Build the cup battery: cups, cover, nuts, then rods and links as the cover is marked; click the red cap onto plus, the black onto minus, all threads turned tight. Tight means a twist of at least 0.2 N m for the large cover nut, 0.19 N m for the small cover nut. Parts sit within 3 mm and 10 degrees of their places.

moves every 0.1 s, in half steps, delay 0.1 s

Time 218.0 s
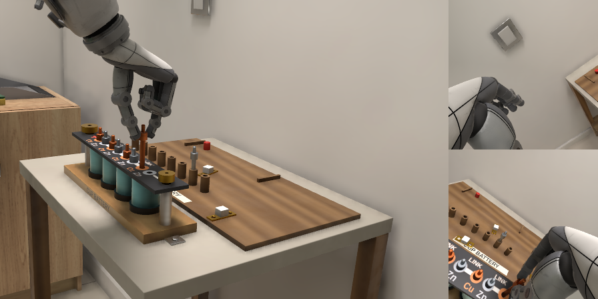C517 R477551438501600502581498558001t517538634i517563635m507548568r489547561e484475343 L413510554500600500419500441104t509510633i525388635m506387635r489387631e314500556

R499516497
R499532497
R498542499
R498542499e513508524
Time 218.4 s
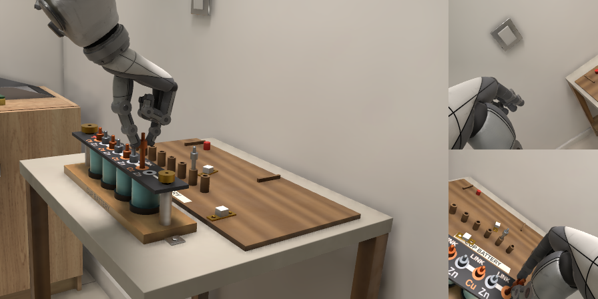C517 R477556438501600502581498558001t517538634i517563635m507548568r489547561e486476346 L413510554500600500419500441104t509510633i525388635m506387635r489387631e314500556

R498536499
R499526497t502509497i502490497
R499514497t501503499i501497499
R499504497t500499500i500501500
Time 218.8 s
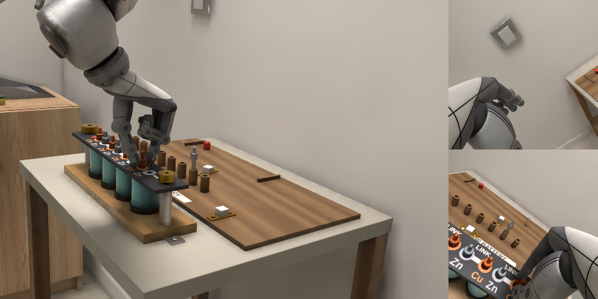C517 R477563438501600502581498558002t516537634i517563636m507548568r489547561e488478348 L413510554500600500419500441104t509510633i525388635m506387635r489387631e314500556

hold
R499498497t500499500
Rt500499500i500501500
Rt499497500i499503500
Rt499496500i499504500
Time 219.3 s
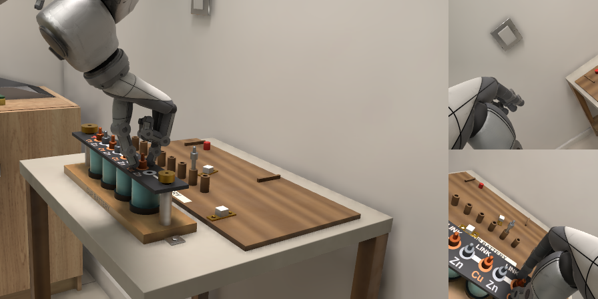C517 R477562438501600502581498558005t516536634i517565636m507548568r489547561e488478348 L413510554500600500419500441104t509510633i525388635m506387635r489387631e314500556

hold
R498496499t500499500i500501500
R498482499m500500502r500498504
R500468500m500499508r500497507
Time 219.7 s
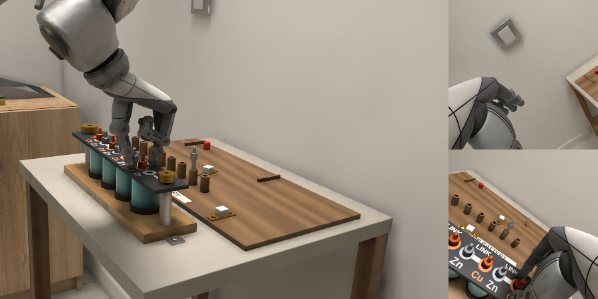C517 R477562438501600502581498558010t516532634i516569636m507548568r489547561e488477348 L413510554500600500419500441104t509510633i525388635m506387635r489387631e314500556

R508462511m500500506r500498507
R516466526m499500503r500499506
R529474550m499500502
R541482571501500498500t500499500i500501500e511492561
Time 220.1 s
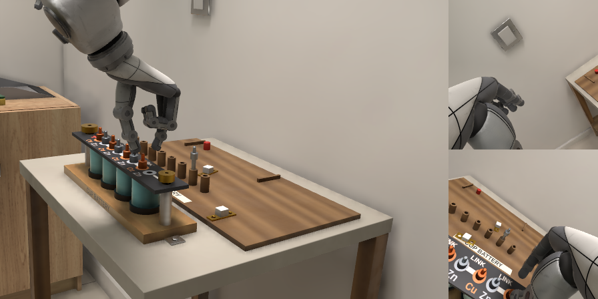C517 R479555442501600502581498558009t516533634i517569636m507547574r489543570e487475350 L413510554500600500419500441104t509510633i525388635m506387635r489387631e314500556

R550494586m500500502r500500501e515496576
R551502587t500499500m500500502
R548512581501500498500t500499500m500500502
R542520569502500496500m500500502
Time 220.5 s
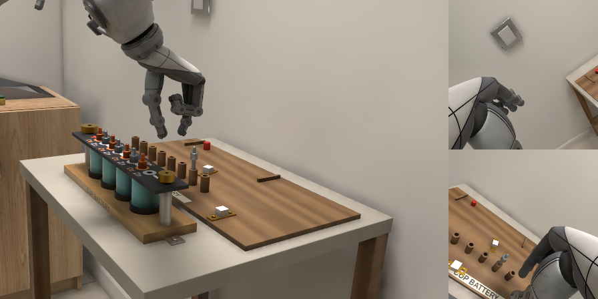C517 R489554459501600501582498558011t515532634i517570636m507547577r489543571e490476365 L413511554500600500419500441104t509510633i525388635m506387635r489387631e315500556

R529526550m500500502
R517526528m500500502
R506518510
R502506501m500500501
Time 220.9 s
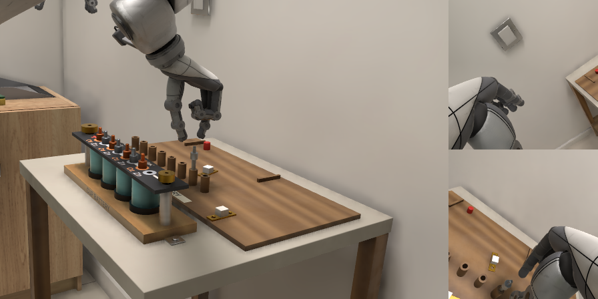C517 R494560468502600501582497558011t515531634i517570636m507547579r489543571e492479373 L413510554500600500419500441104t509510633i525388635m506387635r489387631e314500556

hold
hold
R502514505
R504530511
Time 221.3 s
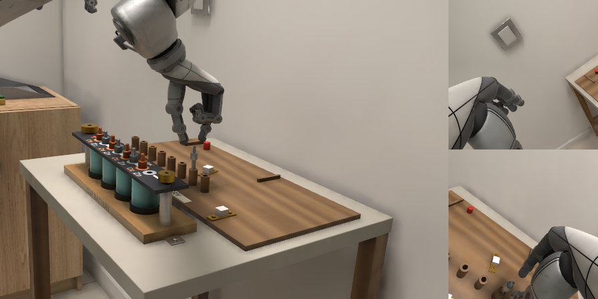C517 R495560469503600502581497558011t515531634i517570636m507547580r489543571e492480374 L413510554500600500419500441104t509510633i525388635m506387635r489387631e314500556

R503540508
R500536500
R497522496e503506512
hold
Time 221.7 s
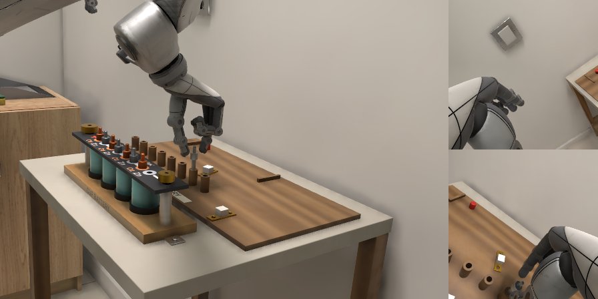C517 R495568471503600502581497558011t515531634i517570636m507547580r489543571e494483377 L413511554500600500419500441104t509510633i525388635m506387635r489387631e314500556

hold
Rt500501500i500497499
Rt500504500i500494500
hold
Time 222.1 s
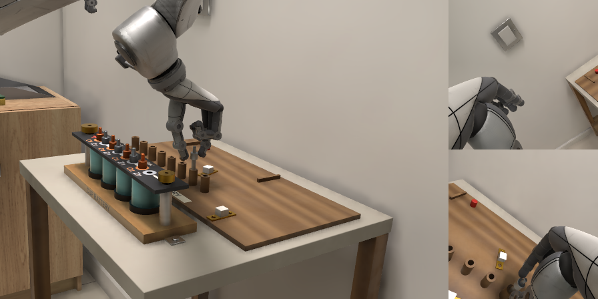C517 R495568470503600502581497558010t515532634i517568635m507547580r489543571e493482377 L413510554500600500419500441104t509510633i525388635m506387635r489387631e314500556

Rt501504500i501495500
Rt501504500i501494500
Ri501494500
Rt500502499i500496498
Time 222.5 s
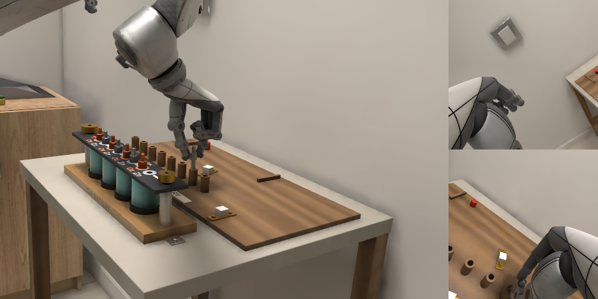C517 R495568470503600502581497558003t516536634i517563636m507547580r489543571e493482377 L413510554500600500419500441104t509510633i525388635m506387635r489387631e314500556

Rt500508497i501491496m500500498r500500498
Rt501514495i502487494m500500496r500500497
Rt501514495r500500497
Rt501514496m500500497r500500497
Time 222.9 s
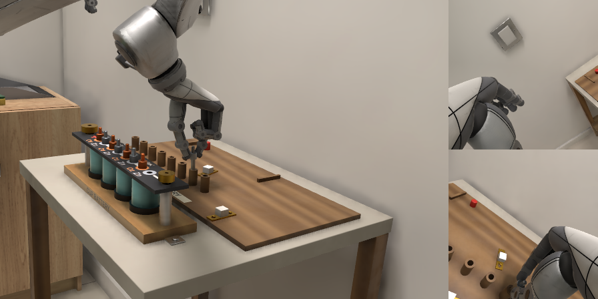C517 R495568470503600502581497558002t516536634i517561635m507547577r489543569e493482377 L413510554500600500419500441104t509510633i525388635m506387635r489387631e314500556

Rt501513496m500500497r500500497
Rt501513496m500500497r500500497
Rt501513496m500500497r500501497
Rt501513496m500500497r500501497
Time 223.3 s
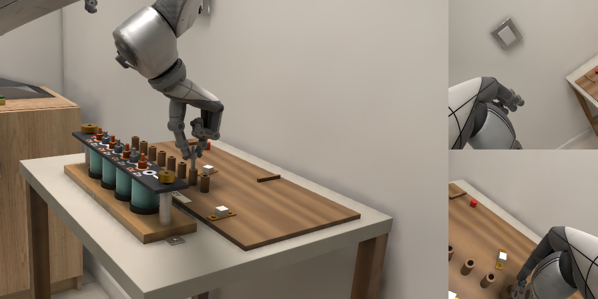C517 R495568470503600502581497558001t516537634i517561635m507547574r489544565e493482377 L413510554500600500419500441104t509510633i525388635m506387635r489387631e314500556

R499496497t501513496m500500497r500501497
R499486497t501513496m500500497
R499472497t501513496m500500497r500501498
R499458497t501513496m500501498
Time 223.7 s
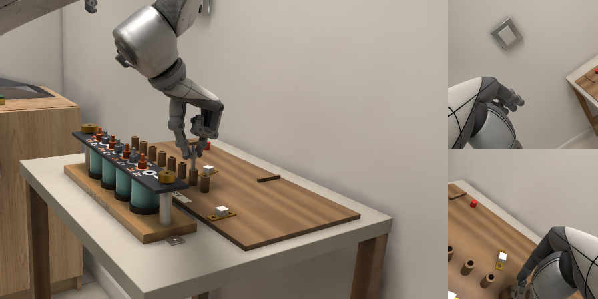C517 R495566470503600502581497558002t516537634i517561635m507547570r489545561e493481376 L413510554500600500419500441104t509510633i525388635m506387635r489387631e314500556

R498448495t501513496m500501498r500502499
R493452479t501513496
R484460459t501513496
R474466434t501513496
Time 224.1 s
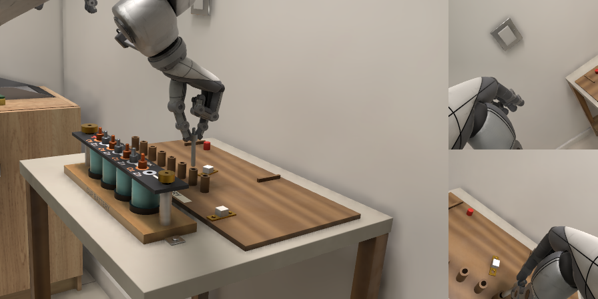C517 R494557468503600502581496558002t516537634i517561635m507549568r489547560e491477370 L413511554500600500419500441104t509510633i525388635m506387635r489387631e314500556

R467466415t501513496
R464466405t501513496e477484409
R461468401t501513496
R462470404t501513496
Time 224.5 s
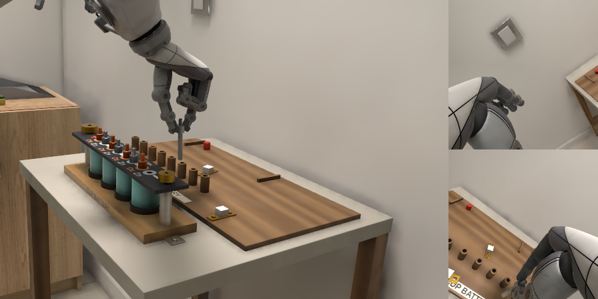C517 R488551451503600503581496558002t516537634i517561635m507549568r489547560e487474352 L413510554500600500419500441104t509510633i525388635m506387635r489387631e314500556

R465474412t501513496
R471480431t501513496
R479486448t501513496
R489492472t501513496
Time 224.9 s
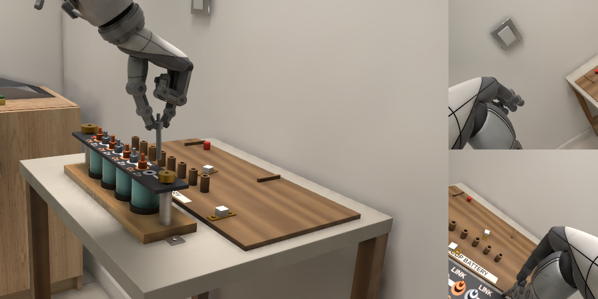C517 R481546435503600503581496558002t516537634i517561635m507549568r489547560e482476336 L413510554500600500419500441104t509510633i525388635m506387635r489387631e314500556

Rt501513496
Rt501513496
Rt501513496
R499500497t501513496
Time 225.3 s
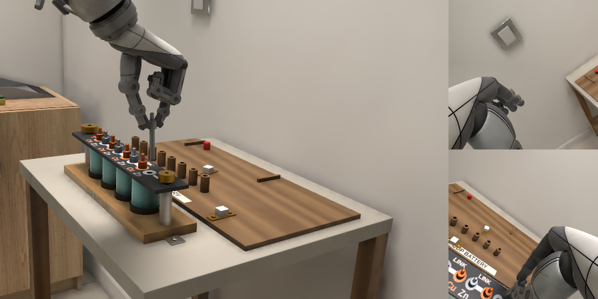C517 R481545433503600502581496558002t516537634i517561635m507549568r489547560e482476335 L413510554500600500419500441104t509510633i525388635m506387635r489387631e315500556

R497512496496500503500t501513496
R497524496493500505500t501513496
R498528499495500506500t501513496
R500522500t501513496e506500512
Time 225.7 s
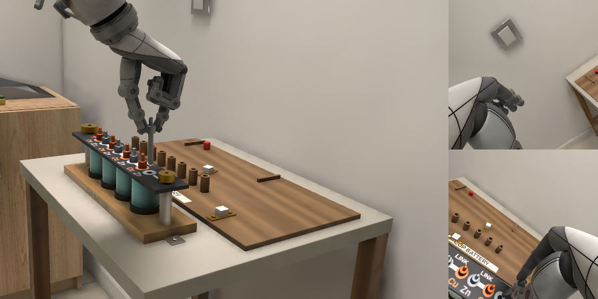C517 R480549433500600499581500558002t516537634i517561635m507549568r489547560e483477337 L413510554500600500419500441104t509510633i525388635m506387635r489387631e315500556

Rt500513496
Rt500513496
R497500496t500513496
Rt500513496
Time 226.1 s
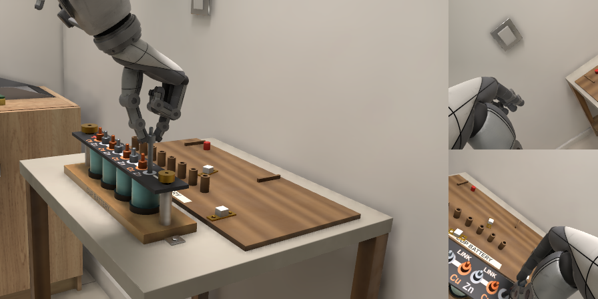C517 R480551433499600499581501558002t516537634i517561635m507549568r489547560e483476338 L413510554500600500419500441104t509510633i525388635m506387635r489387631e314500556

R499502497t500513496
R498514499t500513496
R498530499t500513496
R499542497t500513496
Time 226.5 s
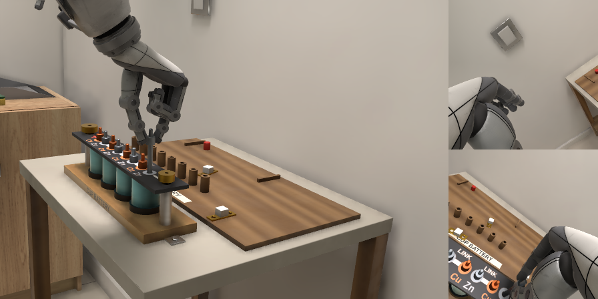C517 R480553433499600499581501558002t516537634i517561635m507549568r489547560e484477339 L413510554500600500419500441104t509510633i525388635m506387635r489387631e314500556

R499544497t500513496
R499536497t500513496
R498526499t500510497i501490497
R498514499t500503499i500497499
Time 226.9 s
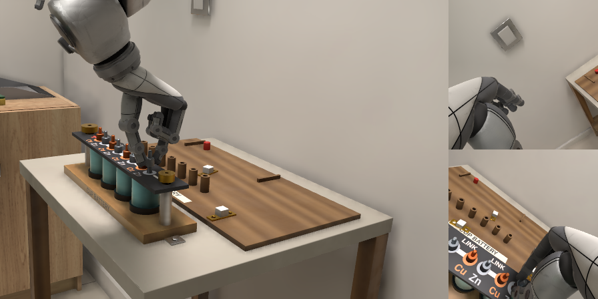C517 R480561433499600499581501558002t516537634i517561635m507549568r489547560e486480341 L413510554500600500419500441104t509510633i525388635m506387635r489387631e314500556

Rt500499500i500500499
Ri500501500
R499498497i500501500
Rt500499500i500501500
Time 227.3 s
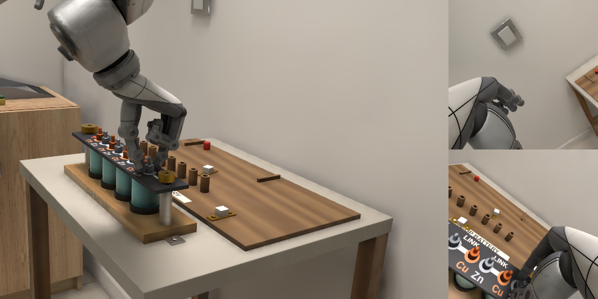C517 R480563433499600499581501558005t516534634i517562635m507549568r489547560e487480342 L413510554500600500419500441104t509510633i525388635m506387635r489387631e314500556

Rt500498500i500503500
Rt499497500i499503500
Rt500498500m500500501
R498496499t500501500r500499501
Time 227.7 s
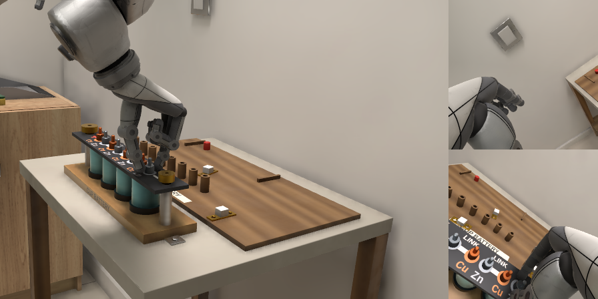C517 R480562433499600499581501558009t516532634i517565635m507549568r489547560e487480342 L413510554500600500419500441104t509510633i525388635m506387635r489387631e314500556

R498484499t500501500i500502500m500500502r500498504
R503468499500504500500i500502500m500497505r500497507
R516462499500526500500i500502500m500500506r500498507e493478514
R533464500501554498500t500499500m500500504r500499506e499470544
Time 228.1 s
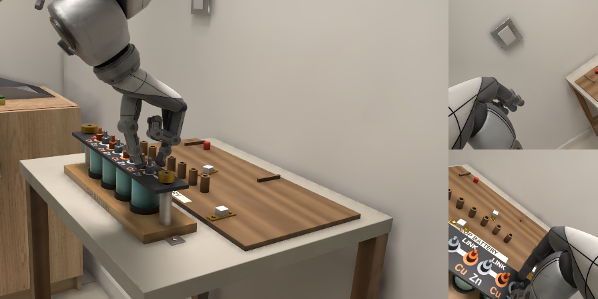C517 R481559433499600499583501556008t516533634i517568635m507547572r489544566e485478341 L413510554500600500419500441104t509510633i525388635m506387635r489387631e314500556

R556480505501582498500m500500502e509472578
R575496510500600496500t500498500i500502500m500500502r500500502e518482602
R584518510498610495500m499500502r500500501e526498617
R581534508498610495500m499500502r500500501e527514619
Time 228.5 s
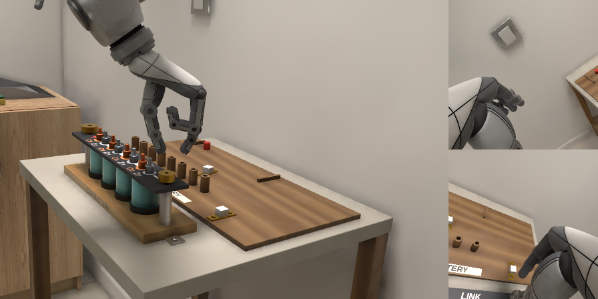C517 R493555435500600500600500500011t515531634i517570635m507547575r489544570e488474359 L413510554500600500419500441104t509510633i525388635m506387635r489387631e315500556

R567554503498610495500m500500502e528532618
R552566503498606495500i499500500m500500502e527544611
R530564501497588496500m500500502e524552589
R515550501497566496500m500500502
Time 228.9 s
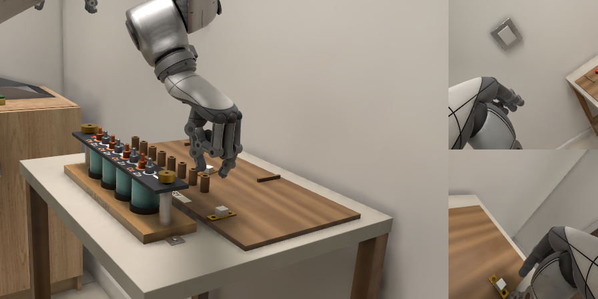C517 R506567436501600498573498432012t515531634i516571635m507547578r489544571e493482379 L413510554500600500419500441104t509510633i525388635m506387635r489387631e314500556

R504528497499536497500m500500502
hold
R500498496500502500500
hold
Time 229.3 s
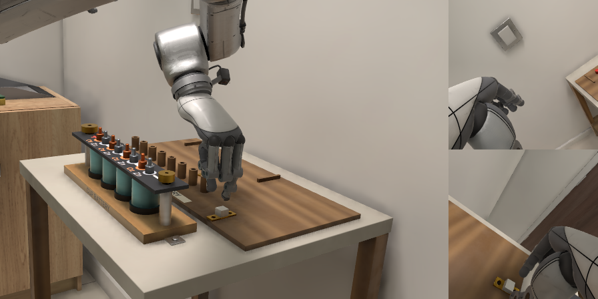C517 R507572436502600497556496417012t515531634i516571635m507547580r489544571e494485383 L413510554500600500419500441104t509510633i525388635m506387635r489387631e314500556

hold
hold
hold
R504514497
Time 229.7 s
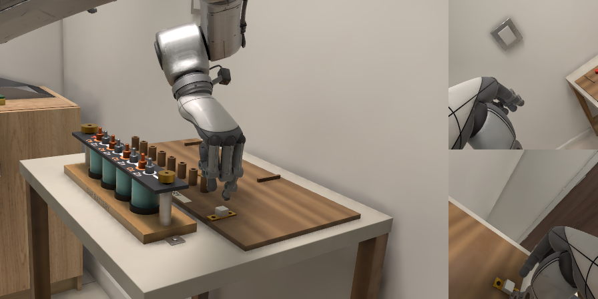C517 R507572436502600497556496417012t515531634i516571635m507547580r489544571e494485383 L413510554500600500419500441104t509510633i525388635m506387635r489387631e314500556

R509530495
R507540495500498500500
R504536497
R498522499
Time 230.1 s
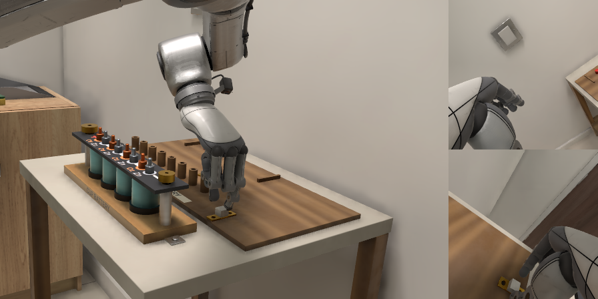C517 R509578436502600497556496417012t515531634i516571635m507547580r489544571e496489384 L413510554500600500419500441104t509510633i525388635m506387635r489387631e314500556

hold
hold
Ri500499500
Rt500504500i500496500
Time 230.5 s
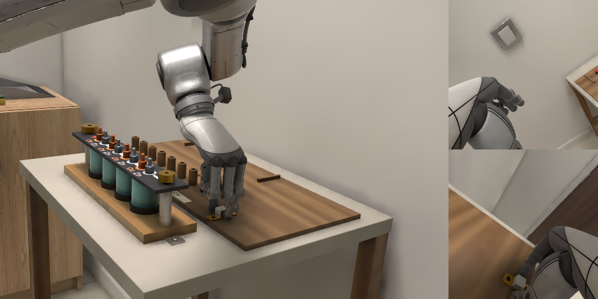C517 R509580436502600497556496417012t515531634i516571635m507547580r489544571e496490385 L413510554500600500419500441104t509510633i525388635m506387635r489387631e314500556

hold
Ri501495500
Rt501503500i501495500
Ri500495500
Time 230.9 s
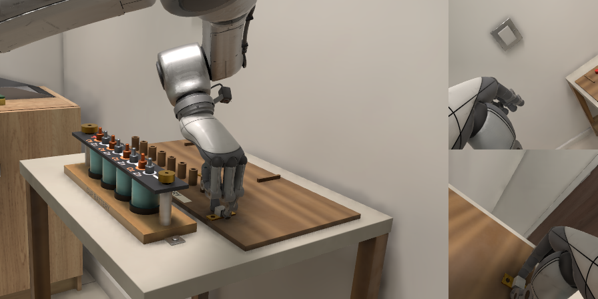C517 R509580436502600497556496417005t516535634i517566636m507547580r489544571e496490384 L413510554500600500419500441104t509510633i525388635m506387635r489387631e314500556

Rt500500501i500499500
Rt500504499i501495498
Rt501510497i502490497m500500497r500500497
Rt501514495i502487495
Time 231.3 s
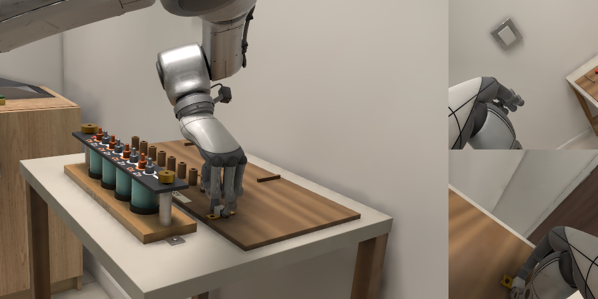C517 R509580436502600497556496417004t516535634i517564635m507547579r489544570e496490384 L413510554500600500419500441104t509510633i525388635m506387635r489387631e314500556

Rt501513496m500500496r500500497
Rt501514496i502487496m500500497r500500497
Rt501514496i502487496m500500497r500500497
Rt501514496m500500497r500500497
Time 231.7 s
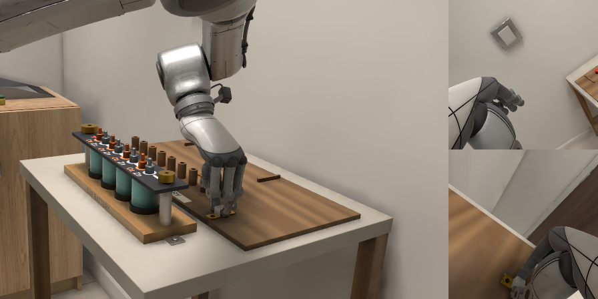C517 R509580436502600497556496417003t516536634i517563635m507547575r489544566e496490384 L413510554500600500419500441104t509510633i525388635m506387635r489387631e314500556

Rt501513496m500500497r500501497
R499498497t501514496m500500497r500501497
R499490497t501514496m500500497r500501497
R499480497500496500500t501514495m500500497
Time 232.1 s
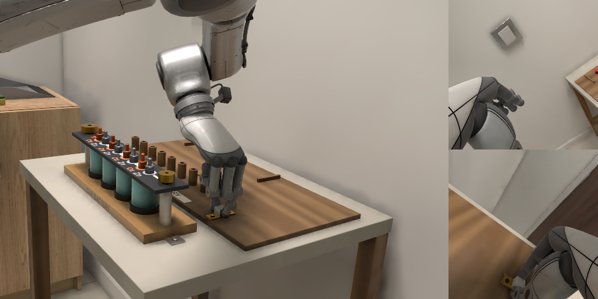C517 R509579436502600497556496417003t516536634i517563635m507547571r489545562e496489384 L413510554500600500419500441104t509510633i525388635m506387635r489387631e314500556

R495456497500470500500t501514495m500501497r500501498
R487434500502442501500t501514495r500502499
R471422501503426499500t501513496
R456428503501422498500t501513496e474444443
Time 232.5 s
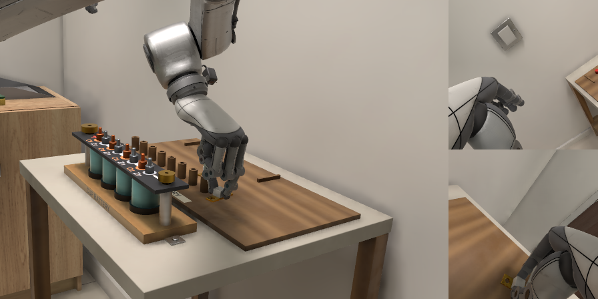C517 R506568436503600498580497441003t516536634i517563635m507548568r489547560e493481376 L413510554500600500419500441104t509510633i525388635m506387635r489387631e314500556

R446438507500422500500t501513496
R436448509499422502500t501513496
R429460510500422500500t501513496
R424470510500422500500t501513496
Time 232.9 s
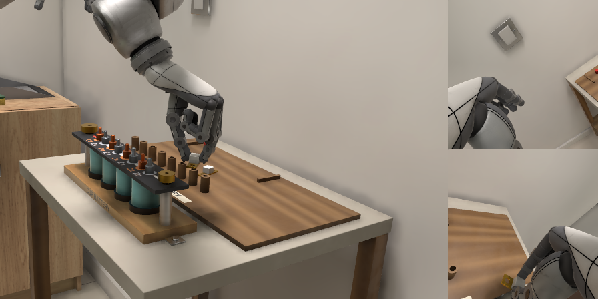C517 R493557439504600499600496493003t516536634i517563635m507548568r489547560e488473364 L413510554500600500419500441104t509510633i525388635m506387635r489387631e314500556

R421478511500422500500t501513496e485488453
R421484511501426503500t501513496e489492455
R431490509501438503500t501513496
R451496505501452503500t501513496
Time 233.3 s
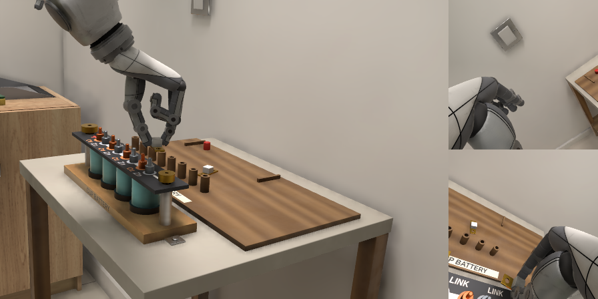C517 R478554441504600501590496542003t516536634i517563635m507548568r489547560e486471356 L413510554500600500419500441104t509510633i525388635m506387635r489387631e314500556

R472500502502474501500t501513496
R489500499501490503500t501513496
Rt501513496
Rt501513496
